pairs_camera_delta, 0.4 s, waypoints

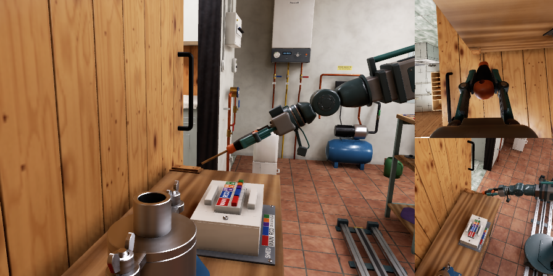R 111 8 925, -86 45 25, -20 17 -97, 32. Camera 309, 2 -98 -21

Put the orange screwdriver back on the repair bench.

position x=+30 y=+40 z=+6 rotation rx=+6.2 ry=-4.3 rz=+20.4 grip=-31
